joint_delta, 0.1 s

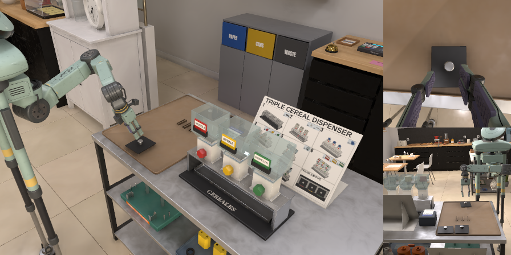R joints -15 105 81 127 90 97 -116, 543 -281 97, 34 2 -94, 7 -100 0, 44. Torso joints 610. Base. Camera -106 -1322 892, 59 60 -54, 72 -70 0

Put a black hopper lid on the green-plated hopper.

R504492520496518491501500 B500500500
